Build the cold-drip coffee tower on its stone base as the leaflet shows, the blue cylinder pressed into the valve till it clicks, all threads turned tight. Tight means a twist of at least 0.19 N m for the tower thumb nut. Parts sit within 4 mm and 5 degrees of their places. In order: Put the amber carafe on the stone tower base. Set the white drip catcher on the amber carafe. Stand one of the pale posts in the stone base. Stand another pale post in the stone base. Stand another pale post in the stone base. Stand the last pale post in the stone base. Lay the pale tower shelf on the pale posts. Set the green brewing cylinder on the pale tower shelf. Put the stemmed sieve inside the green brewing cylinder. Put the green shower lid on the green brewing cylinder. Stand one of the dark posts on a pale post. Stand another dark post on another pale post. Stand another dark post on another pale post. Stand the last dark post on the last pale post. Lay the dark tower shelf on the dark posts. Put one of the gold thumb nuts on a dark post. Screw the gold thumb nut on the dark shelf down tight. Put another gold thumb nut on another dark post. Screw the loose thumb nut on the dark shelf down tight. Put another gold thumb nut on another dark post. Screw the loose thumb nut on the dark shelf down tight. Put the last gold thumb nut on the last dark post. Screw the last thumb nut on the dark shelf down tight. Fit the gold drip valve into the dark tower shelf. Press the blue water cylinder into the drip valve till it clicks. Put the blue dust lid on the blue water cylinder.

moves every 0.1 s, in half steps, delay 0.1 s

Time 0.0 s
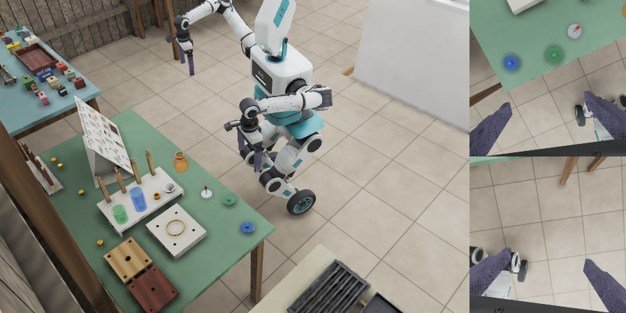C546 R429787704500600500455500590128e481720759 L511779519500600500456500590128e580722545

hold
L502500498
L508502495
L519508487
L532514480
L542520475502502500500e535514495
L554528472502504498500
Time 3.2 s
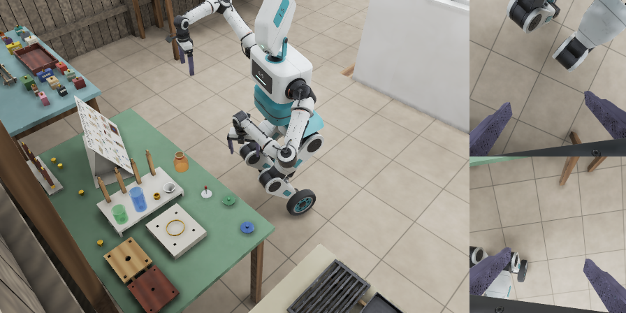C546 R429787704500600500455500589128e481720759 L507854603507599509596496472128e551797541

L498496532493534510500e459486517
L498496522494528506500e469488510
L499496514496520504500e479490506
L501498508498510502500
hold
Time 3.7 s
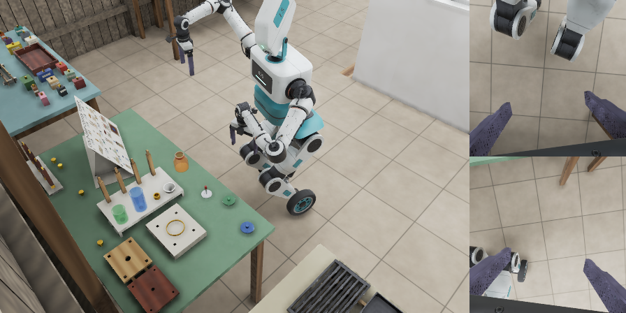C546 R429787704500600500455500589128e481720759 L507853611501600500583500444128e541793545

hold
L500500500500500500500
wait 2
R500494500 L500496500
R500484500e500484500 L500484500e500484500
R500472500e500470500 L500472500e500468500
R500462500e500462500 L500462500e500460500
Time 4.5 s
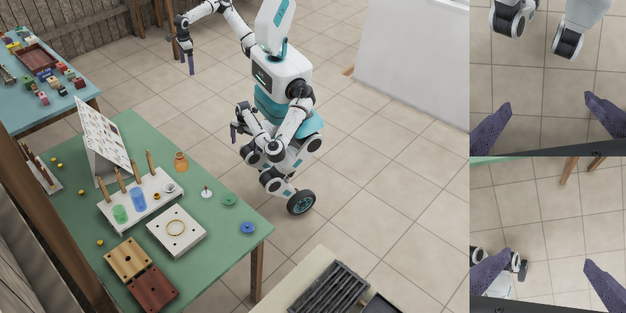C546 R429784704500600500455500589128e481717759 L507850611500600500582500443128e540790545

R500454500e500458498 L500454500e500458500
R500450500e500456498 L500450500e500454500
R500452500e500456500 L500452500e500454500
R500454500e500456500 L500454500e500456500
R500456500e500456500 L500456500e500456500
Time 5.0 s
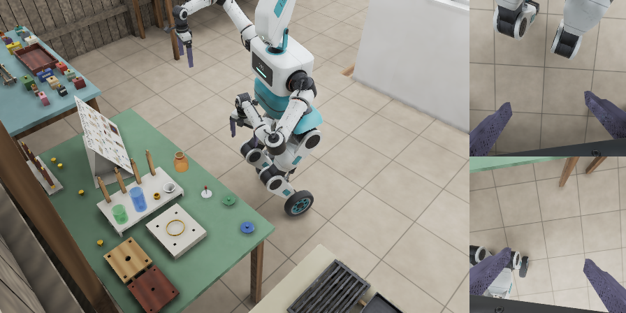C546 R429773704500600499455500589128e481707759 L507839611500600500582500443128e540780545

R500458500e500456500 L500458500e500458500
R500456500e500456500 L500456500e500456500
R500456500e500456500 L500456500e500456500
R500460500e500456500 L500458500e500456500
R500460500e500458500 L500460500e500458500
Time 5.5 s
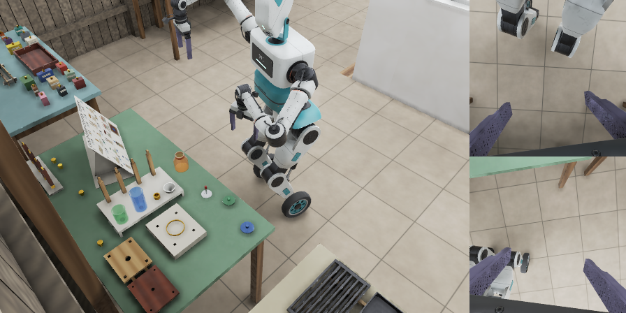C546 R429760704500600499455500589128e481695759 L507826611500600500582500443128e540768545

R500458500e500458500 L500458500e500458500
R500456500e500458500 L500458500e500458500
R500458500e500458500 L500458500e500458500
R500460500e500458500 L500460500e500458500
R500468500e500460502 L500466500e502462500
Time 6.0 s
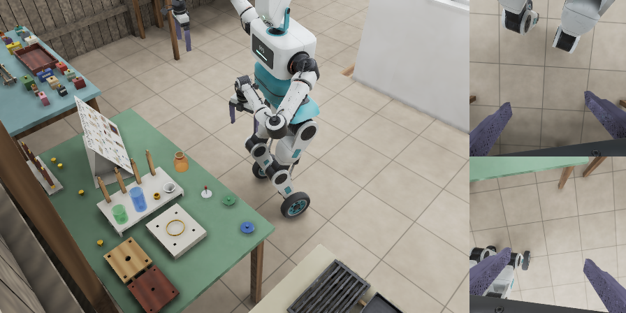C546 R429748704500600499455500590128e481681759 L507814612500600500582500443128e540754545

R500478500e498470502 L500478500e504472500
hold
hold
hold
hold
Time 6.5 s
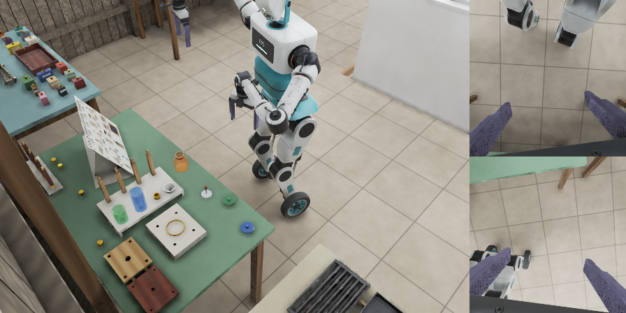C546 R429744704500600500455500589128e480677759 L507810612500600500582500443128e540750545

hold
hold
B500500494
B500500485
B500500483
B501500490
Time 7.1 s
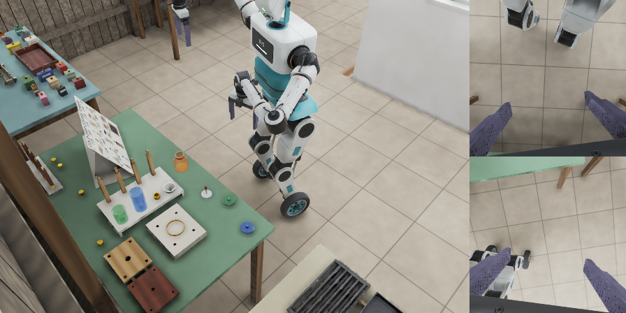C546 R431744708500600500458500591128e484677762 L505810613500600500580500440128e536750546

B506500498
B516500501
B528500501
B538500500
B547500499
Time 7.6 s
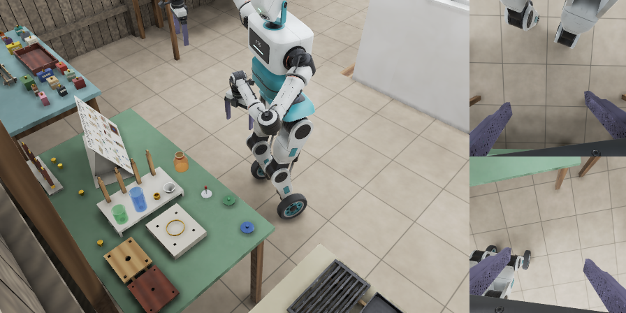C546 R425743706499600499459500591128e478677760 L499810611500600500580500440128e530750543

B554500499
B560500500
B563500500
B565500499
B565500499
